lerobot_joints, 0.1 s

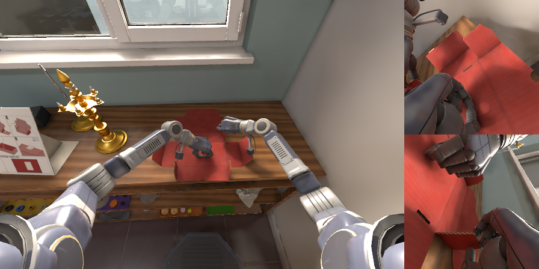R joints 39 43 -62 70 78 -46 -94, 631 -117 48, 63 8 -78, 8 98 18, 4, tips 17 32 107, 18 59 108, 6 43 74, -10 40 67, -22 39 60. L joints 25 50 -76 68 83 -61 -58, 492 -10 -4, 1 -8 -100, -4 100 -8, 0, tips 18 -40 104, 20 -50 105, 7 -44 64, -10 -41 57, -21 -41 52. Torso joints 594. Base. Head 0 50. Camera 108 1 631, 64 0 -77, 0 -100 0
{"right_j1.pos": 39.5, "right_j2.pos": 42.8, "right_j3.pos": -62.4, "right_j4.pos": 70.2, "right_j5.pos": 77.6, "right_j6.pos": -45.9, "right_j7.pos": -94.1, "right_grip.pos": 5, "right_thumb_x.pos": 17.1, "right_thumb_y.pos": 31.8, "right_thumb_z.pos": 106.5, "right_index_x.pos": 18.1, "right_index_y.pos": 59.1, "right_index_z.pos": 108.2, "right_middle_x.pos": 6.3, "right_middle_y.pos": 43.4, "right_middle_z.pos": 74.4, "right_ring_x.pos": -10.0, "right_ring_y.pos": 40.2, "right_ring_z.pos": 66.5, "right_little_x.pos": -21.6, "right_little_y.pos": 39.0, "right_little_z.pos": 60.1, "left_j1.pos": 24.7, "left_j2.pos": 50.5, "left_j3.pos": -75.9, "left_j4.pos": 68.0, "left_j5.pos": 82.9, "left_j6.pos": -60.6, "left_j7.pos": -58.4, "left_grip.pos": 0, "left_thumb_x.pos": 17.8, "left_thumb_y.pos": -39.5, "left_thumb_z.pos": 103.7, "left_index_x.pos": 19.7, "left_index_y.pos": -50.2, "left_index_z.pos": 104.9, "left_middle_x.pos": 6.6, "left_middle_y.pos": -44.1, "left_middle_z.pos": 63.7, "left_ring_x.pos": -10.1, "left_ring_y.pos": -40.7, "left_ring_z.pos": 57.5, "left_little_x.pos": -21.4, "left_little_y.pos": -40.6, "left_little_z.pos": 51.9, "t1.pos": 594.3, "forward.pos": 0.0, "left.pos": 0.0, "turn_left.pos": 0.0, "pan.pos": 0.0, "tilt.pos": 50.0}

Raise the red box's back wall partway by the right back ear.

{"right_j1.pos": 39.3, "right_j2.pos": 43.0, "right_j3.pos": -62.3, "right_j4.pos": 69.8, "right_j5.pos": 77.8, "right_j6.pos": -45.9, "right_j7.pos": -94.3, "right_grip.pos": 0, "right_thumb_x.pos": 17.6, "right_thumb_y.pos": 35.4, "right_thumb_z.pos": 106.5, "right_index_x.pos": 18.7, "right_index_y.pos": 54.1, "right_index_z.pos": 108.2, "right_middle_x.pos": 6.3, "right_middle_y.pos": 43.4, "right_middle_z.pos": 74.7, "right_ring_x.pos": -10.0, "right_ring_y.pos": 40.2, "right_ring_z.pos": 66.6, "right_little_x.pos": -21.3, "right_little_y.pos": 39.0, "right_little_z.pos": 60.2, "left_j1.pos": 24.0, "left_j2.pos": 49.9, "left_j3.pos": -76.1, "left_j4.pos": 66.5, "left_j5.pos": 83.2, "left_j6.pos": -60.1, "left_j7.pos": -59.6, "left_grip.pos": 0, "left_thumb_x.pos": 20.1, "left_thumb_y.pos": -57.6, "left_thumb_z.pos": 93.3, "left_index_x.pos": 23.6, "left_index_y.pos": -34.5, "left_index_z.pos": 94.4, "left_middle_x.pos": 6.5, "left_middle_y.pos": -45.0, "left_middle_z.pos": 63.1, "left_ring_x.pos": -9.8, "left_ring_y.pos": -41.4, "left_ring_z.pos": 56.4, "left_little_x.pos": -21.1, "left_little_y.pos": -40.7, "left_little_z.pos": 51.4, "t1.pos": 593.5, "forward.pos": 0.0, "left.pos": 0.0, "turn_left.pos": 0.0, "pan.pos": 0.0, "tilt.pos": 50.0}
